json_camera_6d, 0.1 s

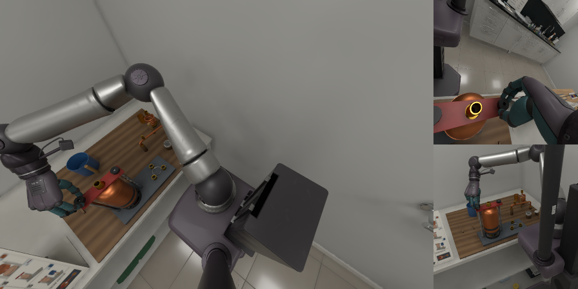R -454 181 491, 1 52 86, 33 81 -49, 21, tips 14 29 124, 24 65 125, 5 65 125, -10 43 57, -22 42 51. Base. Camera 1548, 0 -51 -86
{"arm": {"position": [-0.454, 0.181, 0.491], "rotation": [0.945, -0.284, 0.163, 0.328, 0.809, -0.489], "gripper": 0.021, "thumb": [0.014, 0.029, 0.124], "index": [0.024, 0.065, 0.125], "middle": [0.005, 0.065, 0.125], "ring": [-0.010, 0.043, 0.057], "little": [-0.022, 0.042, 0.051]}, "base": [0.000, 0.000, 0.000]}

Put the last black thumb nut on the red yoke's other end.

{"arm": {"position": [-0.454, 0.181, 0.491], "rotation": [0.971, 0.202, -0.128, -0.239, 0.831, -0.503], "gripper": 0.006, "thumb": [0.016, 0.056, 0.114], "index": [0.022, 0.051, 0.120], "middle": [0.005, 0.052, 0.120], "ring": [-0.011, 0.043, 0.057], "little": [-0.021, 0.042, 0.051]}, "base": [0.000, 0.000, 0.000]}
